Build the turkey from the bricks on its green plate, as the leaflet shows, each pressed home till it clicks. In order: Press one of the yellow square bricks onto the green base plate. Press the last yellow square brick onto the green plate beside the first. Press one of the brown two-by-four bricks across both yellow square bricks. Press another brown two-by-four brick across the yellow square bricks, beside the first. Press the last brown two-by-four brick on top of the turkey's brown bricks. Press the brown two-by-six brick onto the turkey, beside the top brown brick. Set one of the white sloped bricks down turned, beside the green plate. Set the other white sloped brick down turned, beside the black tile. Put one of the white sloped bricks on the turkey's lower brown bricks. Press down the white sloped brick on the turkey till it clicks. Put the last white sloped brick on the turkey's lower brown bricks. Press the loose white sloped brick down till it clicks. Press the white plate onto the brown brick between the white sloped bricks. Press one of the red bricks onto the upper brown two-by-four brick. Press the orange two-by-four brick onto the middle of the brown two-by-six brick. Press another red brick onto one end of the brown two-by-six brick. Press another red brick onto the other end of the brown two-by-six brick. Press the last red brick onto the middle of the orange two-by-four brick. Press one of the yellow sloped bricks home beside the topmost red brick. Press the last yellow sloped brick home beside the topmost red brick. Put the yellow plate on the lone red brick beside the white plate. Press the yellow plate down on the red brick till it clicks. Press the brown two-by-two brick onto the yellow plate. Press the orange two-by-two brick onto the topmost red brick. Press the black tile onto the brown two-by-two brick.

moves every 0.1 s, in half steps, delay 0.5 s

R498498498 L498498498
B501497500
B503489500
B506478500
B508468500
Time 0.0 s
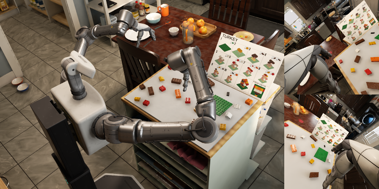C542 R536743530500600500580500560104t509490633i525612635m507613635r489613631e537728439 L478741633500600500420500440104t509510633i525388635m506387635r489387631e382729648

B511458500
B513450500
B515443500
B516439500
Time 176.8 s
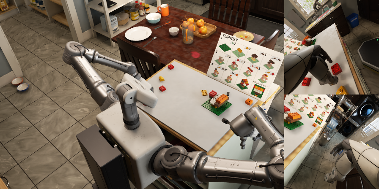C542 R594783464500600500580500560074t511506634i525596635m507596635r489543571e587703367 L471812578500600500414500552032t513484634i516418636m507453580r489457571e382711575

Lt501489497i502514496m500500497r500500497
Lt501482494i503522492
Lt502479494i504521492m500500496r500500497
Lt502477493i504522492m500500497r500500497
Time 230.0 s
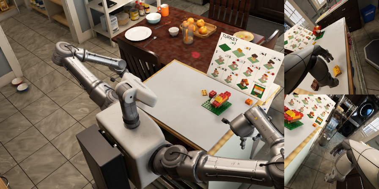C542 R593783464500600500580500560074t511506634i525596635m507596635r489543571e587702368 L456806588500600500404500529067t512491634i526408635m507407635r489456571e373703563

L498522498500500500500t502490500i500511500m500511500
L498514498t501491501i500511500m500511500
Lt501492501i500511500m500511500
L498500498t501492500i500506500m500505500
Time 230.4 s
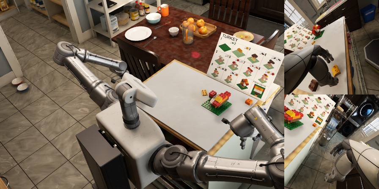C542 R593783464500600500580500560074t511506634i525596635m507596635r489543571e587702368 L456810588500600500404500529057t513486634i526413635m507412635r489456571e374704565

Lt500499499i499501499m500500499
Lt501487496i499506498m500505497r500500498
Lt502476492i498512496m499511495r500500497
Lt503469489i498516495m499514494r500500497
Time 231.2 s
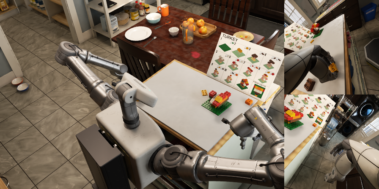C542 R593783464500600500580500560074t511506634i525596635m507596635r489543571e587702368 L456814588500600500404500529028t515473634i526428635m507428635r489456571e376706568

L500496498t503470489r500499497
L502484498t503470489i497515495r500499497
L509466498t503471489m499514494r500499497
L528440491500504500500t502471490r500499498
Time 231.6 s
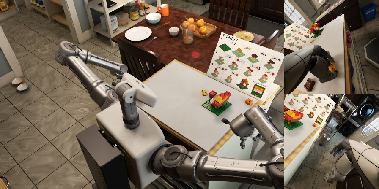C542 R593783464500600500580500560074t511506634i525596635m507596635r489543571e587702368 L456814588500600500404500529026t515471634i526429635m507429635r489456566e376706568

L554418484500508500500t502471490
L584408480500510500500t503471490r500498499
L607410477500512500500t502471490
L617418477500514500500t502471490
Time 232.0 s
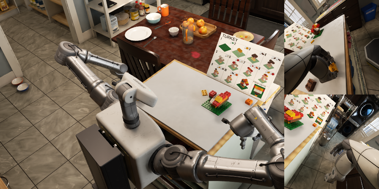C542 R593783464500600500580500560074t511506634i525596635m507596635r489543571e587702368 L457812588500600500404500529026t515471634i526429635m508429635r489455562e375705567

L619432475498516500500t502472490
L620460473498516500500t502472490
L620484473498514500500t502472491m499513495
L620496473498514498500t502472491e607544567
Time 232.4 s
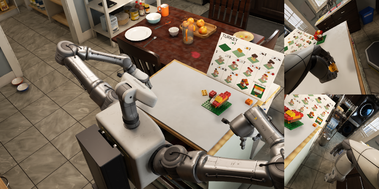C542 R593783464500600500580500560074t511506634i525596635m507596635r489543571e587702368 L471795585500600500406500534026t515471634i526429635m508429635r489454560e375704567

L618498473500514498500t502472490e617538556
L618498473500516498500t502472491e621538547
L618500473500516498500t502472491i498514496e625538538
L618500473500514498500t502471490i498515495e629532526
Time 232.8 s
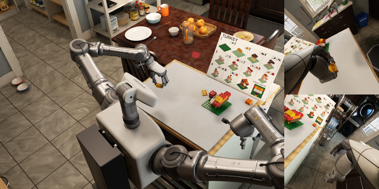C542 R594783464500600500580500560074t511506634i525596635m507596635r489543571e587702368 L497783580499600500411499545026t515471634i526430635m508429635r489453560e389711580

L620500473500514498500t502472490e634526515
L618500473500514498500t502472490
L618500473500514498500t502472490
L617500475500514498500t502471490
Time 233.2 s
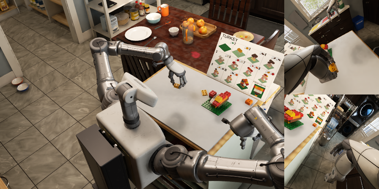C542 R594783464500600500580500560074t511506634i525596635m507596635r489543571e587702368 L523783575498600499416499555026t515471634i526430635m507429635r489453560e414720593

L619500475500514498500t502471490
L617500477500514498500t502471490
L611502478500514498500t502471490e626518454
L590506479500512498500t502471490e601510453
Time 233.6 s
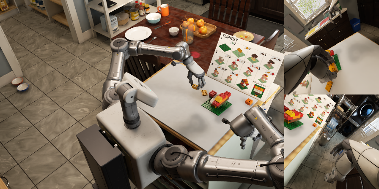C542 R594783464500600500580500560074t511506634i525596635m507596635r489543571e587702367 L549783569498600498423500564026t515471634i526430635m507429635r489453560e442726597

L566516485500508498500t502471490
L536530495503504496500t502472490
L512540500t502472490
L499534504500500498500t502472490
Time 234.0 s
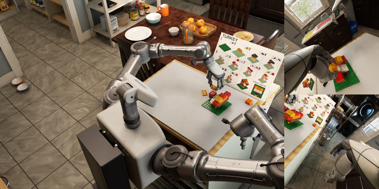C542 R594783464500600500580500560074t511506634i525596635m507596635r489543571e587702367 L575783564497600497430500572026t515471634i526430635m507429635r489453560e470731592

L496522501t502471490m499514494
L496508501500500498500t502471490
Lt502471490
Lt502471490
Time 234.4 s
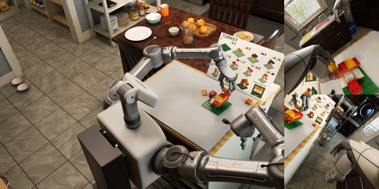C542 R594783464500600500580500560074t511506634i525596635m507596635r489543571e587702367 L588788561497600498434500575026t515471634i526430635m507429635r489453560e487734584

Lt502471490
L498500500t502471490
Lt502471490
Lt502471490
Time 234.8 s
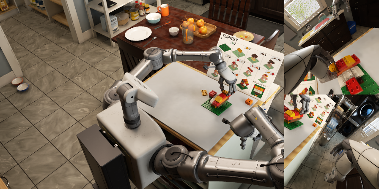C542 R594783464500600500580500560074t511506634i525596635m507596635r489543571e587702367 L588792562498600498434500575026t515471634i526430635m507429635r489453560e487737583

Lt502471490
Lt502471490
Lt502471490
Lt502471490
Lt502471490
L496498501t502471490
L494498501t502471490
Lt502471490
Lt502471490
Lt502471490
Lt502471490
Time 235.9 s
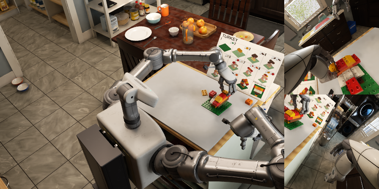C542 R594783464500600500580500560074t511506634i525596635m507596635r489543571e587702367 L588792562498600498434500575026t515471634i526430635m507429635r489453560e487738583

L496498497t501472490
L495500495502500500500t501472490
L495500495504498501500t501471490
L495500495t501471490
Lt501471490
L496500499t501471490
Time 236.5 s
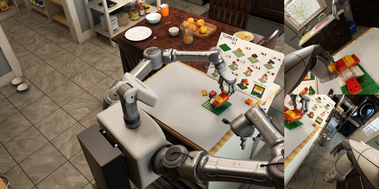C542 R594783464500600500580500560074t511506634i525596635m507596635r489543571e587702367 L588792562498600498434500575026t515471634i526430635m507429635r489453560e487738584

L496502499t501471490
L496502499t501471490
Lt501471490
Lt501471490
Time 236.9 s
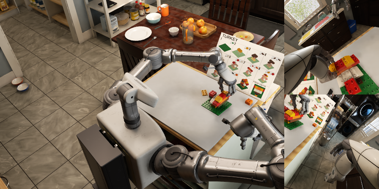C542 R594783464500600500580500560074t511506634i525596635m507596635r489543571e587702367 L587792561498600500434499575026t515471634i526430635m507429635r489453560e487737584

Lt501471490
Lt501471490
Lt501471490
Lt501471490
Lt501471490
Lt501471490
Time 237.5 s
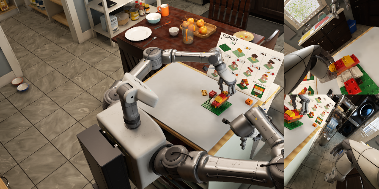C542 R594783464500600500580500560074t511506634i525596635m507596635r489543571e587702367 L587793561498600499434499575026t515471634i526430635m507429635r489453560e486737584

Lt501471490
L496502499t501471490
L496504501t501471490
L496506501t501471490
L496508501t501471490
L496510501t501471490
L496512501t501471490
L495514503t501471490
L493516503t501471490
Lt501471490
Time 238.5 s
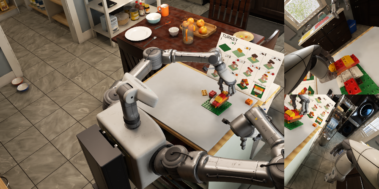C542 R594783464500600500580500560074t511506634i525596635m507596635r489543571e587702367 L587793561498600500434499575026t515471634i526430635m507429635r489453560e486738584

Lt501471490
Lt501471490
Lt501471490
Lt501471490
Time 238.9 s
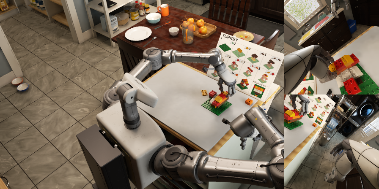C542 R594783464500600500580500560074t511506634i525596635m507596635r489543571e587702367 L587794561498600499434499575026t515471634i526430635m507429634r489453560e486738584

Lt501471490
Lt501471490
Lt501471490
Lt501471490
L496510501t500485496i499508498m499507498
L496506501t500501500i500501500m500501500
L496502501i500499500m500499500
L496500499
L498490500t500499500i500499500m500499500
L498478500t500501500i500499500m500499500
L493456503t499504500i500495500m500495500r500500501e502474498
L488432508t499507500i500493500m500493500r500502505
L480432518500500498500t499505500r500501505
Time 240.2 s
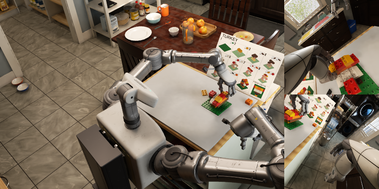C542 R594783464500600500580500560074t511506634i525596635m507596635r489543571e587702367 L587794561498600499434499575029t515473634i526428635m507428635r489453560e486738584

L469454532500500498500t500502500r500501506
L471478535500500498500r500501505
L476496526500500498500r500502505
L485504513
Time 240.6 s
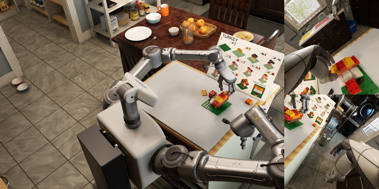C542 R594783464500600500580500560074t511506634i525596635m507596635r489543571e587702367 L587790561498600499434499575033t514475634i526426635m507426635r489453560e486735584

Lr500501502
hold
hold
hold
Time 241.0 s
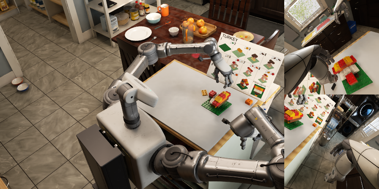C542 R594783464500600500580500560074t511506634i525596635m507596635r489543571e587702367 L582779567499600500434500575043t514479634i526420635m507420635r489455568e481731587

Li499498500m499501500
Lt499507502i498490502m499509496
Lt497518502i496479502m498524479
Lt496526499i493474499m500530458
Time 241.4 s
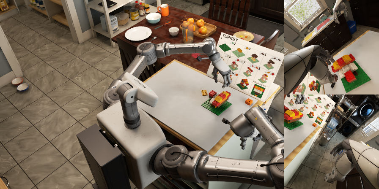C542 R594783464500600500580500560074t511506634i525596635m507596635r489543571e587702367 L581780568500600500434500575043t514479634i526420635m507420635r489457571e479731588

Lt497523497i494481497m501521453
Li495489497m501507471
Lm500501489
Lm500500497
hold
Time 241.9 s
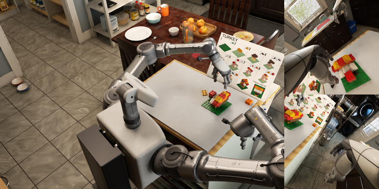C542 R594783464500600500580500560074t511506634i525596635m507596635r489543571e587702367 L581780568500600500434500575054t511492636i523404638m505439621r489457571e479731588

L496494501t501494501i500503501
L495484503500498500500t502490501i500506501m500500499
L490480510500490498500t502488501i500509501
L482488517500478498500t502489500i500510500e475484511
L472506529500466500500t502490497i500510499
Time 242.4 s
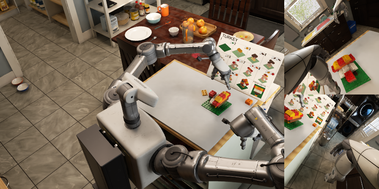C542 R594783464500600500580500560074t511506634i525596635m507596635r489543571e587702367 L581780568500600500434500575073t509510633i517388634m506453582r489457571e479731588

L465524540500454500500t502490494i499510497
L460548545500448500500t502490491i499510494
L458568547500446498500t503491491i500510491
L458582547500444498500t502490494i500510491
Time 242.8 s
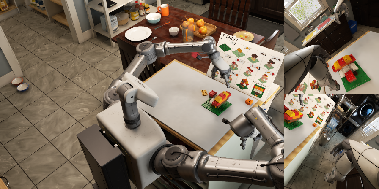C542 R594783464500600500580500560074t511506634i525596635m507596635r489543571e587702367 L580778569500600500431500573060t510500634i517395636m506453580r489457571e478730588

L458588547500446498500t502492497i501509494
L463582540500452498500t499500502i500501500
L469572531500462498500t500496500i501507498m500500498r500500498
L480554520500474498500t499505501i500503500m501500500r500500501e485530505
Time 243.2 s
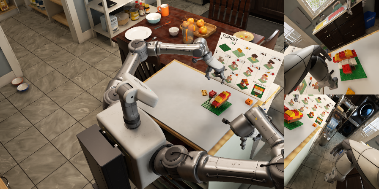C542 R594783464500600500580500560074t511506634i525596635m507596635r489543571e587702367 L574783577499600500412499547039t513486628i516409632m506453580r489457571e465728593

L487532512502484498500t500501498i500501499m500500501r500500501
L495512503t500500499i500500501m500500501
L496502499500498500500i500501500
Lt501496500
